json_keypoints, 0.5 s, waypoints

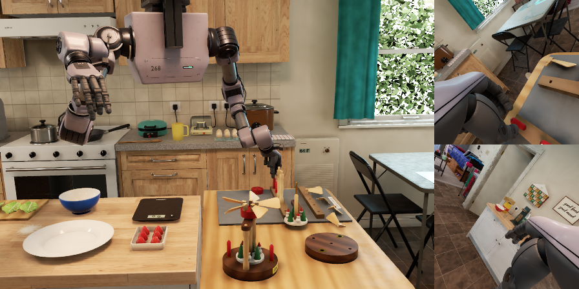R 549 -320 1351, 25 4 -97, 95 16 26, 96, tips 15 -12 123, 26 105 124, 5 106 125, -16 106 122, -40 102 103. L 19 465 955, 1 1 -100, 65 -76 0, 24, tips 15 -28 124, 22 -66 126, 5 -66 125, -11 -40 66, -27 -38 60. Base. Camera 1594 -406 1485, -91 35 -21, 36 93 -2
{"right": {"points": [518.8, -325.4, 1467.0, 494.0, -329.7, 1336.1, 604.5, -310.6, 1365.9], "thumb": [15.0, -12.1, 123.1], "index": [25.9, 105.4, 124.4], "middle": [5.0, 106.3, 125.3], "ring": [-16.1, 106.2, 121.7], "little": [-39.7, 102.0, 103.2]}, "left": {"points": [17.9, 464.0, 1075.1, 33.0, 448.2, 955.1, 4.7, 481.3, 955.1], "thumb": [15.3, -27.5, 124.2], "index": [22.2, -66.2, 125.7], "middle": [5.0, -66.1, 125.2], "ring": [-11.3, -40.1, 66.3], "little": [-27.0, -37.5, 59.6]}, "base": [0.0, 0.0, 0.000]}

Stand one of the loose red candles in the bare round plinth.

{"right": {"points": [518.7, -325.3, 1466.8, 493.8, -329.7, 1336.0, 604.3, -310.5, 1365.8]}, "left": {"points": [65.0, 449.2, 1083.4, 74.9, 428.7, 963.6, 54.6, 467.5, 963.3], "thumb": [15.3, -27.3, 124.2], "index": [22.0, -66.0, 125.8], "middle": [5.0, -65.8, 125.4], "ring": [-11.3, -40.8, 66.0], "little": [-27.0, -37.5, 60.2]}}
